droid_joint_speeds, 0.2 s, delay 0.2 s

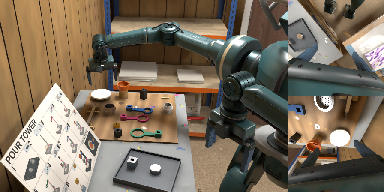R joints -39 96 25 55 -94 82 -98, 299 -758 127, -16 -23 -96, 92 -38 -6, 110. L joints 98 18 -82 110 -80 97 -87, 352 6 222, 0 0 -100, 0 100 0, 110. Torso joints 422. Base. Camera 916 382 754, -53 -70 -49, -80 60 1

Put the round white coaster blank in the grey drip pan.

[-0.49, 0.18, 0.07, -0.35, 0.40, -0.14, -0.07, 0.00, 0.00, 0.00, 0.00, 0.00, 0.00, 0.00, 0.00, 0.00, 0.000, 0.000, 0.000, 0.00]
